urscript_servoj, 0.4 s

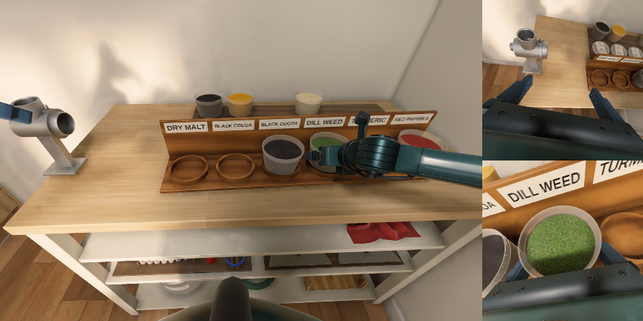R joints 82 61 -97 115 -148 58 75, 558 -267 869, 76 -2 -65, -2 -100 1, 103. L joints 28 73 16 124 -99 96 23, 419 381 1090, 70 -10 -71, -14 -99 0, 110. Torso joints 313. Base. Head -2 41. Camera 114 -3 1249, 75 -3 -66, -4 -100 0
servoj([1.4317, 1.0702, -1.6888, 2.0095, -2.5861, 1.0092, 1.3148]) # right
rq_move(16) # right
servoj([0.4843, 1.2688, 0.2865, 2.1712, -1.7321, 1.6693, 0.4065]) # left
rq_move(0) # left
set_torso([0.313])
set_base([0.000, 0.000, 0.0000])
set_head([-0.0363, 0.7190])

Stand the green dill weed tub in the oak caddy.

servoj([1.4336, 1.0679, -1.7007, 2.0053, -2.5934, 1.0024, 1.3233]) # right
rq_move(0) # right
servoj([0.4923, 1.2748, 0.2782, 2.1682, -1.7279, 1.6664, 0.4085]) # left
set_torso([0.312])
set_base([0.000, 0.000, 0.0001])
